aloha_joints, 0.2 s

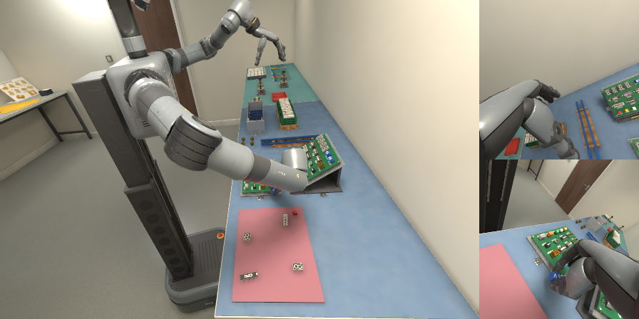R joints 40 80 -79 90 -46 50 72, 425 -271 928, 0 1 -100, -10 99 1, 2, tips 16 34 123, 25 59 125, 6 45 64, -14 42 57. L joints 74 60 -45 123 65 -98 71, 551 95 1322, 0 0 -100, -100 0 0, 96, tips 17 13 122, 29 -106 123, 6 -107 125, -18 -107 121. Torso joints 803. Base. Camera 221 -877 1509, 11 82 -56, 97 -22 -12
[1.288, 1.047, -0.791, 2.144, 1.142, -1.709, 1.244, 1.00, 0.017, 0.013, 0.122, 0.029, -0.106, 0.123, 0.006, -0.107, 0.125, -0.018, -0.107, 0.121, 0.697, 1.394, -1.379, 1.576, -0.797, 0.879, 1.251, 0.02, 0.016, 0.034, 0.123, 0.025, 0.059, 0.125, 0.006, 0.045, 0.064, -0.014, 0.042, 0.057, 0.803, 0.000, 0.000, 0.000]

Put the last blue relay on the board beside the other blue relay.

[1.286, 1.049, -0.790, 2.145, 1.143, -1.708, 1.243, 1.00, 0.017, 0.013, 0.122, 0.029, -0.106, 0.123, 0.006, -0.107, 0.125, -0.018, -0.107, 0.121, 0.811, 1.242, -1.411, 1.482, -0.904, 1.041, 1.191, 0.00, 0.018, 0.045, 0.120, 0.024, 0.049, 0.121, 0.006, 0.045, 0.064, -0.013, 0.043, 0.056, 0.803, 0.000, 0.000, 0.000]
